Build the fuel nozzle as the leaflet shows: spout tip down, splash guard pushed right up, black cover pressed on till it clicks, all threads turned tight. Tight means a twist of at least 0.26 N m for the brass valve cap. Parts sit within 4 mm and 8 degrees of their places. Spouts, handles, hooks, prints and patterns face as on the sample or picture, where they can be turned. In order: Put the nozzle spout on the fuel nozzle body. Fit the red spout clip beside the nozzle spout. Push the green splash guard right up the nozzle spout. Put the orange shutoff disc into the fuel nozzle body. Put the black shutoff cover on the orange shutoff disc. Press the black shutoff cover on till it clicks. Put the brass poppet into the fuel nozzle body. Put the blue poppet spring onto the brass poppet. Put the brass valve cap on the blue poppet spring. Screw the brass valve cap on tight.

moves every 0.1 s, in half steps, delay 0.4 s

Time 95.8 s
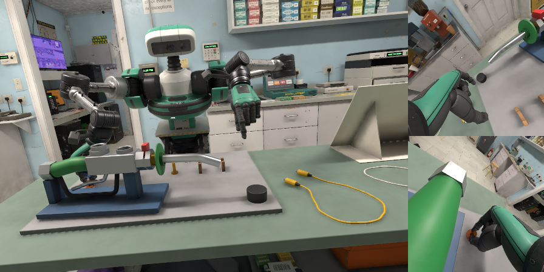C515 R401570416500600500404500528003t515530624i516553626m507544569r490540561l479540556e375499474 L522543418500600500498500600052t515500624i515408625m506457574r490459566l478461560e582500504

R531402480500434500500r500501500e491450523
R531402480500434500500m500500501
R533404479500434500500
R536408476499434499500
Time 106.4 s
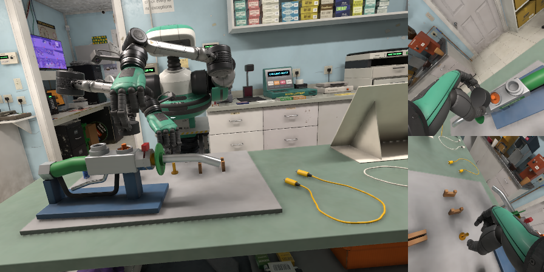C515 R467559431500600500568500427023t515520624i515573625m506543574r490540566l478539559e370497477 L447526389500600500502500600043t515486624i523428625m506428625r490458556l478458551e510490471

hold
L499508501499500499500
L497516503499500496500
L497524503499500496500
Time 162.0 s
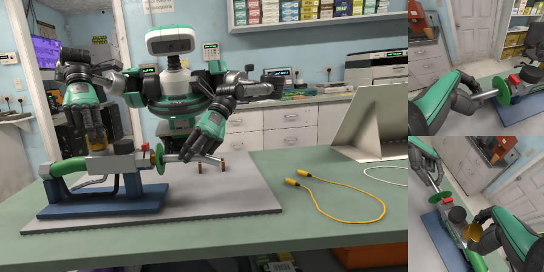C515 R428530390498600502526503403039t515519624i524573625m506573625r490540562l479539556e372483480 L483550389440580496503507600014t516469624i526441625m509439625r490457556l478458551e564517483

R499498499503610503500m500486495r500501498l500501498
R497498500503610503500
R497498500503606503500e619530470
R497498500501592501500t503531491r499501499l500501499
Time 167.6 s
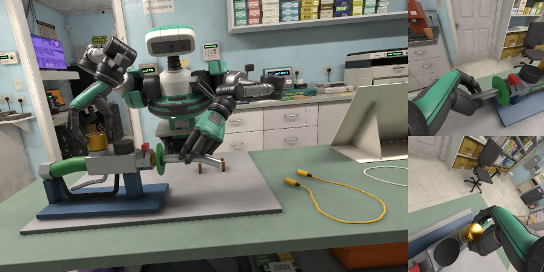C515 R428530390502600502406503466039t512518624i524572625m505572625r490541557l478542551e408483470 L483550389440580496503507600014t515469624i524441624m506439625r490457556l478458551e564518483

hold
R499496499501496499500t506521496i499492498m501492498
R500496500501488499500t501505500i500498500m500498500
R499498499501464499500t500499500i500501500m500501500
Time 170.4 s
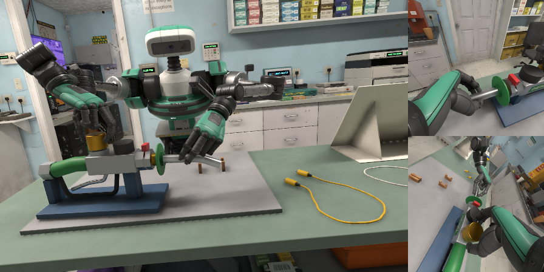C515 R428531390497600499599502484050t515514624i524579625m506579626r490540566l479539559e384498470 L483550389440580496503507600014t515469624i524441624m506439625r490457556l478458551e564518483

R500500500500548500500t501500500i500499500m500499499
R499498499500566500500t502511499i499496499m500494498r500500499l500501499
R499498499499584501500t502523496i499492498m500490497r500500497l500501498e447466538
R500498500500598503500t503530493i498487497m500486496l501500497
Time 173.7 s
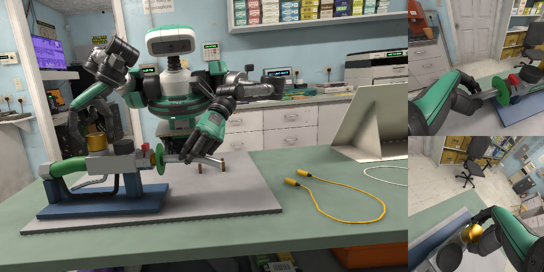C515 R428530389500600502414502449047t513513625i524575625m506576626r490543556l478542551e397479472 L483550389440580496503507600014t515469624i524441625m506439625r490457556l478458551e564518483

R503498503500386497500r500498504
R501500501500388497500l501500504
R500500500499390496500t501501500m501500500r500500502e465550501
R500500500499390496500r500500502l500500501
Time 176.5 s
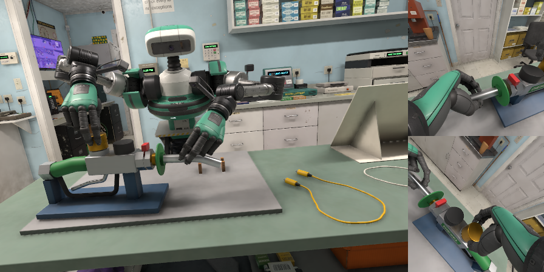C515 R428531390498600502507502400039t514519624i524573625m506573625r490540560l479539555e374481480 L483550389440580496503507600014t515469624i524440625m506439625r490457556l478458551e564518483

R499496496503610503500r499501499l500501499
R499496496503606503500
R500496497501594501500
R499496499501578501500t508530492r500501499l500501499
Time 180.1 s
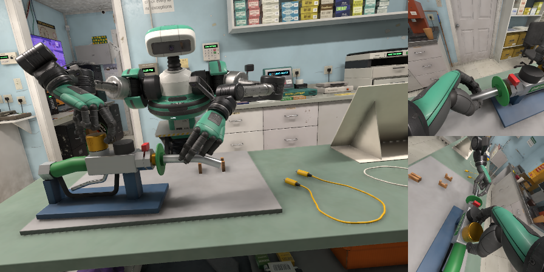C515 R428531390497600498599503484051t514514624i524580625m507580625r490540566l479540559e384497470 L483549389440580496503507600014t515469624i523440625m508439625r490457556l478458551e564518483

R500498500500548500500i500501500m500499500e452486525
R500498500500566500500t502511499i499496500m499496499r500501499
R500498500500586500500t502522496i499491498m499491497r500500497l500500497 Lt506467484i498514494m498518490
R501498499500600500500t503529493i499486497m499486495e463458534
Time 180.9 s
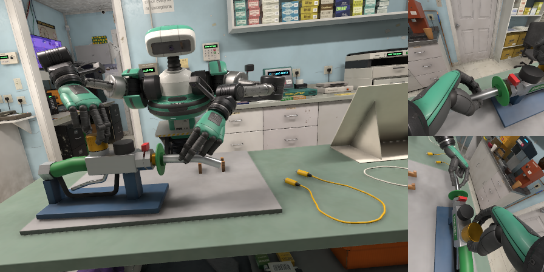C515 R428531390497600501566503425040t514518624i524573625m506573625r490540563l479540557e370491478 L483550389440580496503507600014t515469624i523440625m509439625r490457556l478458551e564518483

R501498499501608501500l500500498
R500498497501610501500t506530492r500501497l500500498e584472474
R500498497500610503500
R500498497501610504500i499487497l500501498
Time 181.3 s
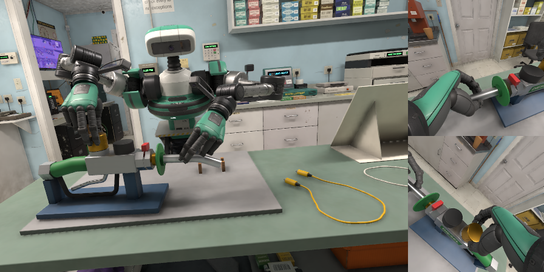C515 R428531390498600503498503400039t513518624i524573625m506573625r490540560l479541554e375481480 L483550389440580496503507600014t516469624i524440625m510439625r490457556l478458551e564518483

R500498497503610503500r499501499e616518467
R500498497501606501500
R500498497501592501500
R500496497501576501500t508531492r500502499
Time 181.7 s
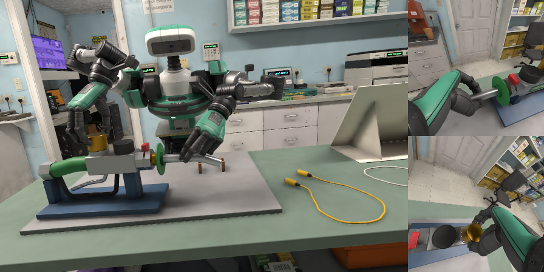C515 R428531390501600503430502429039t513517624i524572625m506572625r490541557l479541552e392478474 L483549390440580496503507600014t516469624i524440625m510439625r490457556l478458551e564518483

R499498499501550501500 Lt506466485i498513495
R499498499500524500500
hold
Rt510531492i498487497
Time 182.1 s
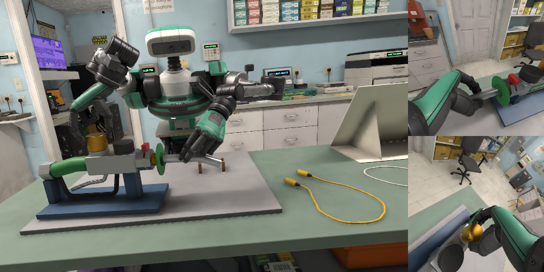C515 R428531390502600502401503485039t511518624i524572625m506573625r490542556l478542551e413486469 L483550390440580496503507600014t516469624i524440625m510439625r490457556l478458551e564518483

Rt510528493i498488497m500487496
R500498497500498500500t504513498i499495499m500494498
R500498497500492500500t499500500i501500500m500501500
R500498497501472499500t499499500i501501500
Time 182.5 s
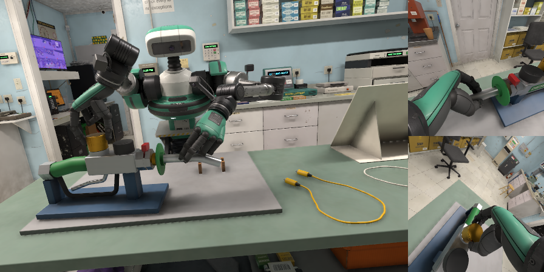C515 R428531390502600502400502495039t511518624i524572625m506573625r490543556l478542551e418489468 L483549390440580496503507600014t516469624i524440625m510439625r490457556l478458551e564518483

R500500497501448499500t500499500i500502500m500502500 Lm495519490
R501500501500422497500t501499500i500503500m500502500
R501500504500404497500t500497500i500504500m500504500e387456527
R501498504500392497500t502497500i500505500m500505500r500498503l500499501 Lm503516492
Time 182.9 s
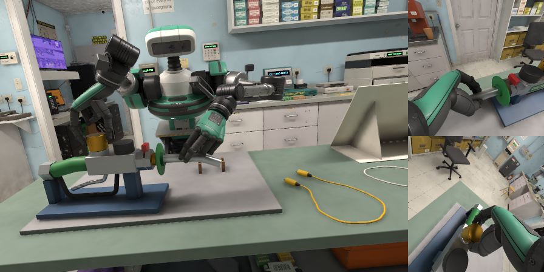C515 R428531389501600502401502487043t510515624i524573625m506574626r490543556l478542551e415487468 L483550389440580496503507600014t516469624i524441625m510439625r490457556l478458551e564518483

R503500503501388499500t503499500r500497504l501498505e394482537
R503502503501386499500t503501500r500498506l500499504
R501500501500388497500l500499503
R500498500500388497500l500500502e421532525 Lt504467485m499517491
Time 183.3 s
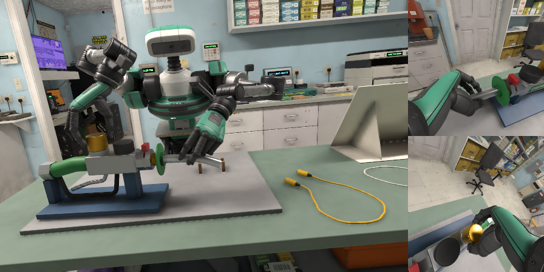C515 R428531389500600503427502432050t512512625i524577625m506578626r490543557l478541551e393479473 L483549389440580496503507600014t516469624i524440625m502440625r490457556l478458551e564518483

R499500501499388499500t501501500r500500502
R500498503499388499500r500500502l500500502
R499502501500392497500r500500502
R499502499500392497500r500500502l500500502
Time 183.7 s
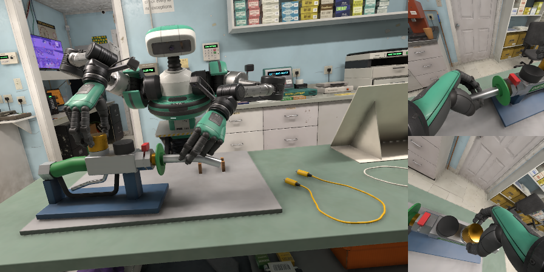C515 R429531390498600503496503400052t514513625i524579625m506580626r490540562l478540556e375482479 L483550389440580496503507600014t517469624i525440625m505439625r490457556l478458551e564518483

R497502500500390497500r500500502l501500501e529544469
R499500501500394497500l501500501
R501500501500406497500 Lt503467485i497514495
R501502501500434497500
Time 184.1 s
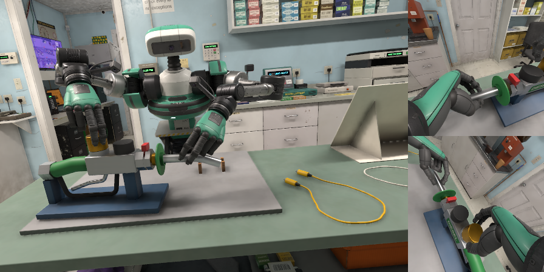C515 R429531390496600501566503425051t515513625i524579625m506580626r490540565l478540558e370492478 L483550389440580496503507600014t517469624i524440625m504439625r490457556l478458551e564518483

R501502501499466499500
hold
hold
hold
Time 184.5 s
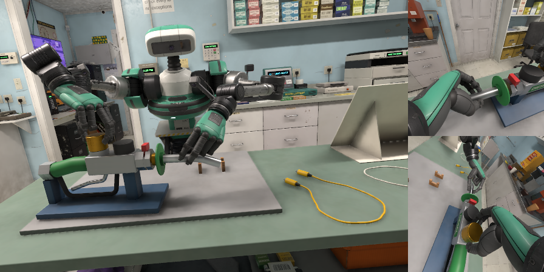C515 R429531390497600499598502479051t515513625i524579625m506580626r490540566l479540559e382497471 L483550389440580496503507600014t516469624i524440625m504439625r490457556l478458551e564518483

R499500499501504501500t500505500i500495500m500494500
R497498500501510501500
R499498501500520500500t500505500i500495500m500494500
R500498500500532500500t500499500i500498500m500494500
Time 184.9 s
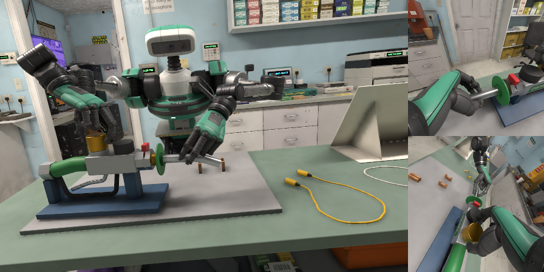C515 R429531390498600498599502484051t515513625i524579625m506580626r490540566l479540559e383498470 L483550389440580496503507600014t516469624i524440625m504439625r490457556l478458551e564518483

R500498500500550500500t501505499m500497499e452484525 Lt502467485
R499498499500570500500t502516497i499493499m500493497r500500498l500500498
R499498501500588500500t503528494i499488498m500489496r500500497
R500498500500600500500t503529493i498486497m500487496r500500497l501500497e467456532 Le499500501
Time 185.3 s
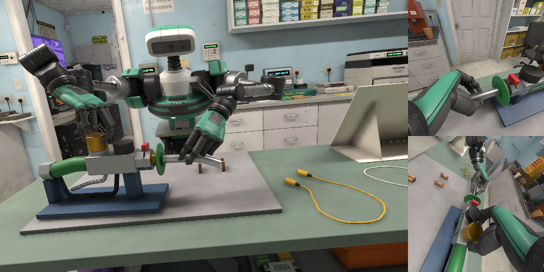C515 R429531390497600499596503471043t514516625i524575625m506574626r490540566l479540559e379497472 L483550389440580496503507600014t516469624i524440625m504439625r490457556l478458551e564518483

R501498499500606500500t504529492i498485496m500486495r500500497
R501498499500608500500t504529492m499485496r500500497l501501498
R501498499500612500500i498485497r500500497l500500498e535448499
R501498499501614501500r500500497l500500498 Le501494499
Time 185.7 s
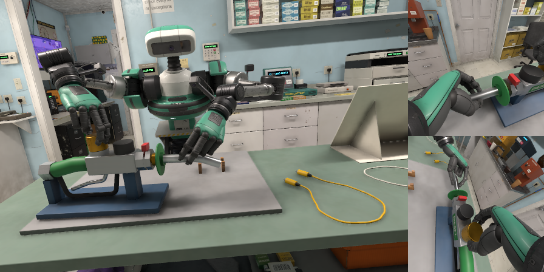C515 R428531390496600501565503424039t514519624i524574625m506573625r490540563l479540557e370491478 L483550389440580496503507600014t516469624i524440625m504439625r490457556l478458551e564518483

R500498497501614501500
R500496497501614501500t505530492r500501497l500501498e591472472 Lt501468485i497515494m502518490
R500496497501604501500
R500496497501590501500
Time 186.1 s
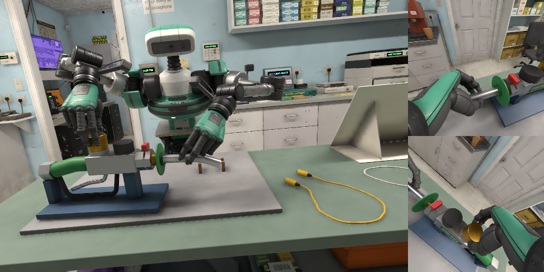C515 R428531390499600503494503400039t514518624i524573625m505572625r490540560l479540554e375481479 L483550389440580496503507600014t516469624i524440625m504439625r490457556l478458551e564518483

R500496497501560501500i498487497m500488496r500501499l500501499 Lm495516492
hold
hold
Rt507531492r499501499l500500499 Lt503467486i497514495m498518491
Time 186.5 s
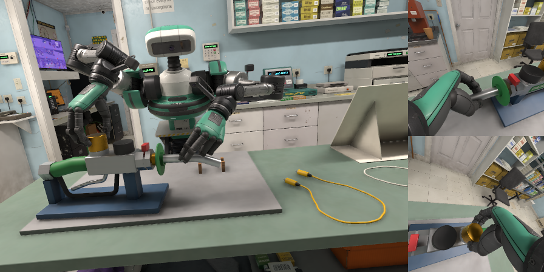C515 R428531390501600503430503428039t513518625i524572625m505572625r490541557l479541552e391478474 L483550389440580496503507600014t516469624i524440625m511439625r490457556l478458551e564518483

R499496499500504500500
R499496499500528500500
R500496497501560499500e568514484
R500496497503578500500
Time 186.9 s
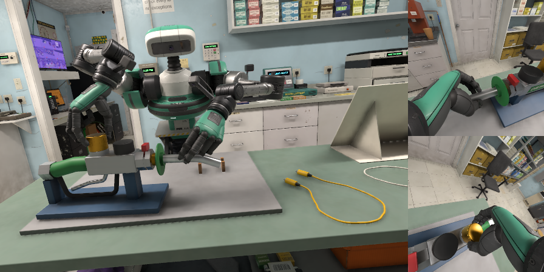C515 R428531390501600503423502437039t513518625i524572625m505572625r490542557l478542551e395479473 L483549389440580496503507600014t514469624i524441625m507439625r490457556l478458551e564517483

R499496496501580501500
R499496499501560501500t510531491r500501500
R499496501500532500500
Rt514531492m500486495 Lt505467485
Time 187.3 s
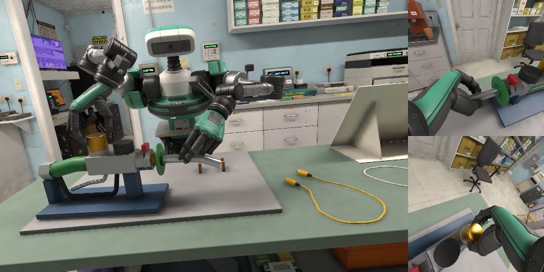C515 R428531390502600502406503465039t511518624i524572625m505572626r490542556l478542551e405481470 L483549389440580496503507600014t514469624i523441625m507439625r490457556l478458551e564517483

R499496501501504499500
Rt515531491
hold
Rt515530492
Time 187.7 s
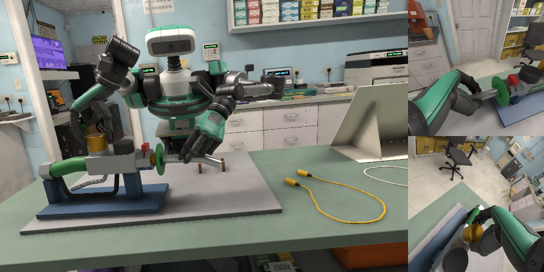C515 R428531389502600501401502490039t509518624i524571625m506573626r490543556l478542551e415487468 L483549389440580496503507600014t514469624i523441625m507439625r490457556l478458551e564517483

R497498500501498499500t507515498i499494499m500493498
R497498500501488499500t499500500i499500500m500500501
R500498500501482499500t498499500i500501500m500501500
R500498500501480499500t499500500i500502500m500502500
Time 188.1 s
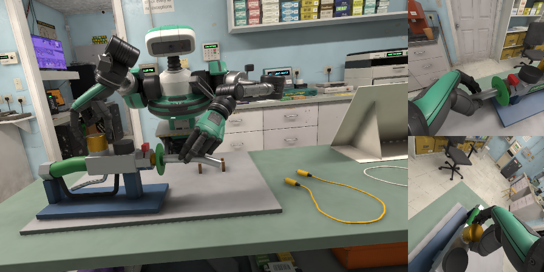C515 R428531389502600502401502490039t511518624i524571625m506573626r490543556l478542551e416488468 L483549389440580496503507600014t514469624i523441625m507439625r490457556l478458551e564517483

R501500501501468499500t499500500i500503500m500503500
R501500501501452499500t499498500i500504500m500504500e440466516
R501498501500434497500t502496499i500506500m500505499r500500503l500499501
R501498501500422497500t504498499r500498506l501498506
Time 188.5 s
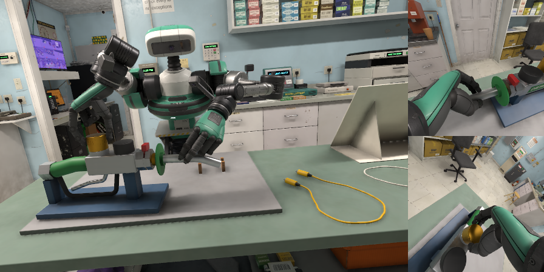C515 R428531389502600502402502479044t510514625i524573625m506574626r490543556l478542551e411485469 L483549389440580496503507600014t514469624i523441625m507439625r490457556l478458551e564517483

R501502501499414499500t504500500r500499504l500499504
R503500500499412499500t503502500r500498505l500499503e416488529
R503500500499418499500l501499503
R503498500499428499500r500498503
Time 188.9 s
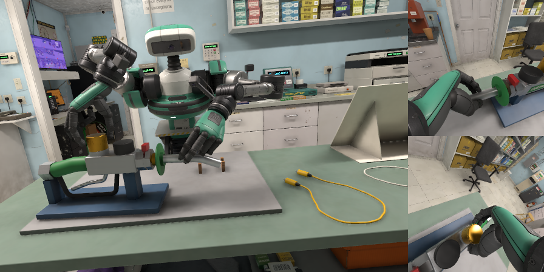C515 R428531389501600503419503441052t512511624i524579625m506579625r490542559l478540553e397479472 L483549389440580496503507600014t514469624i523440625m507439625r490457556l478458551e564517483

R501498501499450499500r500500502l501499502
R501500501500476500500r500500502l500500502
hold
hold
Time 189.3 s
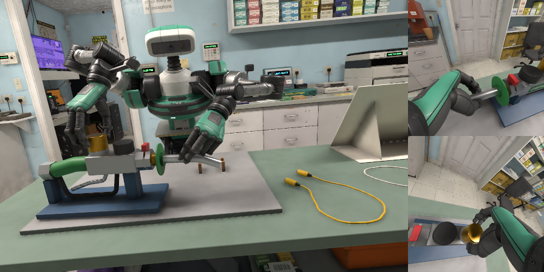C515 R428531389499600503465502406051t514513624i524579625m506580625r490540564l479539557e382478477 L483549389440580496503507600014t514469624i523441625m507439625r490457556l478458551e564517483

Ri500499500 Lt506467485i498513495m498518490
R499500499501502499500t501505500i500495500m500495500
R500500497501504499500
R501500499500506500500t500505500i500495500m500495500
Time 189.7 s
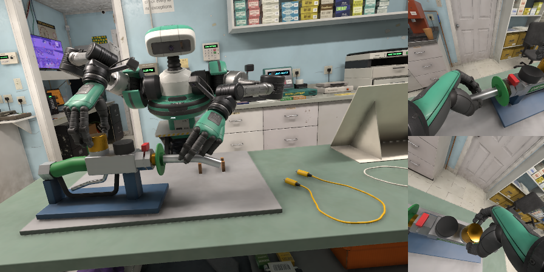C515 R428531390499600503475502403051t514513624i524579625m506580625r490540566l479539559e379479478 L483549389440580496503507600014t514469624i523441625m507439625r490457556l478458551e564517483

R501500499499510501500t500499500i500495500m500495500
R500500500500516500500i500495500m500495500
R499500499500520500500i499500500m500498500
R500500500500524500500t502518498i499494498m500495498r500500499l500500499e523490495
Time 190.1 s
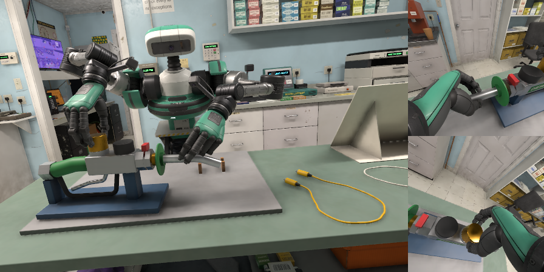C515 R428531389499600503473503404044t514515624i524574625m506575625r490540566l479539559e380479478 L483549389440580496503507600014t515469624i524440625m506439625r490457556l478458551e564517483

R501498501501528501500t503534492i498486496m500488495r500500497l501500498
R500498500501532501500t505544485i498480494m499481492l501501497
R499498499500530500500t506541486r500500497
R499498499500520500500t508542485i497479494m499478492r500500497l501501497
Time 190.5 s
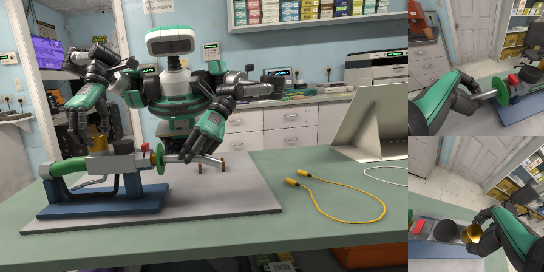C515 R428531389500600503461503408042t514515624i523572625m506572625r490540566l478539559e383478477 L483549389440580496503507600014t515469624i524441625m506439625r490457556l478458551e564517483

Rt510542485r500500497
R497498500t512542485r500500497l500500498
Rr500501497l500500498
R497498500500502500500t512541486i497481495m499480493l500500498
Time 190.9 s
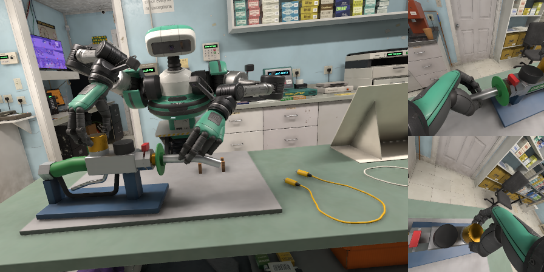C515 R428531389500600503444503417038t509518624i525570625m506573625r490540562l479540556e388478475 L483549389440580496503507600014t515469624i524441625m506439625r490457556l478458551e564517483

R497498500500510500500t512538487i497483495m499481493r500501497l500501498
R497498500500518500500t512536489m499482494
R497498500501524501500t513534490i497484496m499483495r500501498l500501499
R497498500501524501500i497485496m499484495l500501499
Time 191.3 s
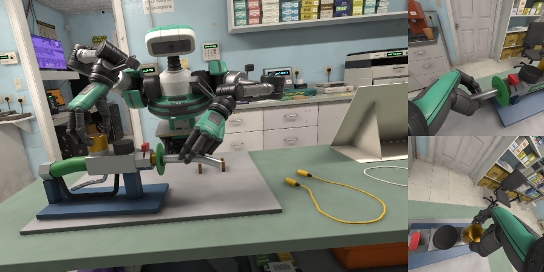C515 R428531389500600503444503417038t510518624i525570625m507572625r490541559l479540553e388478475 L483549389440580496503507600014t515469624i524441625m506439625r490457556l478458551e564517483

R499498499500516500500t513533491r499501499
R497498500500508500500t513532491i496486496r499501499
Rt514532491
Rt514531491r500501500
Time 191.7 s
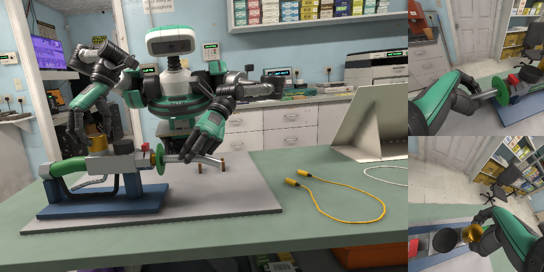C515 R428531389500600503434503425038t510518624i525570625m507573625r490542556l478541551e391478474 L483549389440580496503507600014t515469624i524441625m506439625r490457556l478458551e564517483

R500498500500504500500m499485495
R500498500500512500500
R499500499500520500500
R497498500500524500500
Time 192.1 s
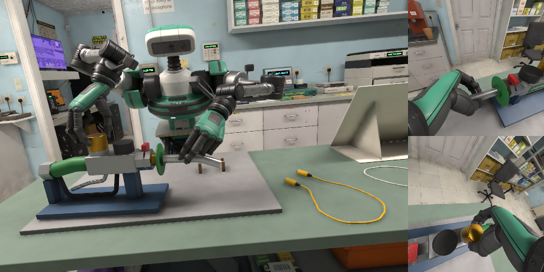C515 R428531389501600503432503427039t512517624i525570625m506572625r490543556l478542551e392478474 L483549389440580496503507600014t515469624i524441625m506439625r490457556l478458551e564517483

R497498500501524501500
R499498501501516501500
hold
Rt514531492
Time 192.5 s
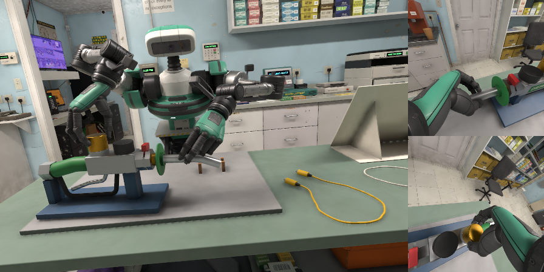C515 R428531389501600503425503433039t513517624i525570625m506572625r490543556l478542551e394479473 L483549389440580496503507600014t515469624i524441625m506439625r490457556l478458551e564517483

R499498501500504500500
hold
Rt511524495i497489498m499489497 Lt504474490i498510496m499514493
R499500501t504508499i499496499m500496499 L500500500t501491498i499503499m500505498
Rt500499500i500501500m500501500e504496501 L500498500t500501500i500499500m500499500
Rt500499500i500501500m500501500 Lt500501500i500499500
R500500500t500499500i500502500m500502500 L499498501t500501500i500498500m500498500
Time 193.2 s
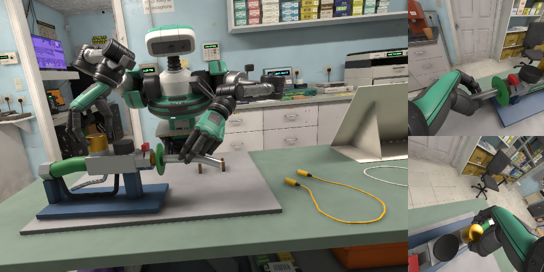C515 R428531389501600503422502438040t512517624i525570626m506572625r490543556l478542551e396479473 L483549389440580496503507600015t515469624i523440625m505439625r490457556l478458551e564517483

Rt501499500i500502500m500503500 L499498501t500501500i500498500m500498500
Rt501496500i500506500m500506500r500499501l500499501 Lt500505500i500494500m500495500r500501501l500501501
Rt503492500i499511500m500510500r500500503 Lt500510500i500489500m500490500r500500503
R501498501t503490500i499514500m500514500r500499504l501498505 L501496501t501513500i500485500m500485500r500501504l501502505
R501482501t502493500m500509500r500497504l501499504 L513482502t501515500i500483500m500483500r500501503l501501503
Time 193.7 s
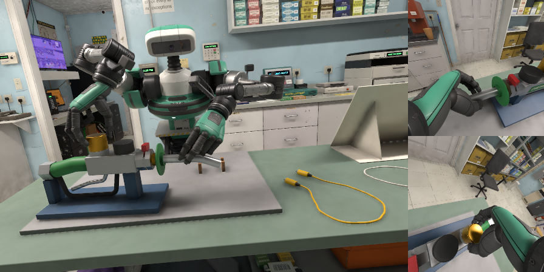C515 R428531389501600503421503439045t511514624i525573626m506574625r490543556l478542551e396478473 L483549389440580496503507600020t515472624i524438625m506436625r490457556l478458551e564517483

R500464500t501497500r500498505l501498504 L524466502t500515500i500484500m500484500r500503504l501501506
R500444500500498500500t501500500i500502500r500500504l501498503 L534452503m500491500r500502504
R496436507r500501503l501499503 L541448507r500502503l500501504
R479432521500498500500r500500502e480468522 L549440519r500500502
